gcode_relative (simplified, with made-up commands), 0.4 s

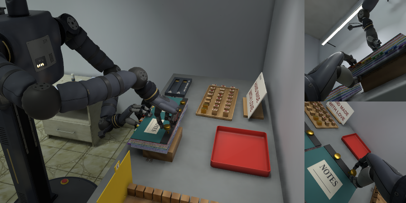R 620 -2 909, 0 0 -100, 93 38 0, 11, tips 16 28 124, 16 62 125, 6 45 63, -10 43 56, -22 42 51. L 501 114 848, 99 2 -17, -17 -1 -99, 34, tips 15 -21 124, 23 -71 125, 7 -71 125, -11 -43 55, -22 -42 51. Base. Camera 846 -816 1433, -29 84 -45, 95 32 -2

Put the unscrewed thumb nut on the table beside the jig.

T1 G91 G1 X-14.4 Y-73.2 Z2.0 A0.1 B0.0 C5.5 S0.0
T2 G91 G1 X0.0 Y0.0 Z0.0 A0.0 B0.0 C0.0 S19.2
T2 M100 (index) 1.2 -0.3 -0.8
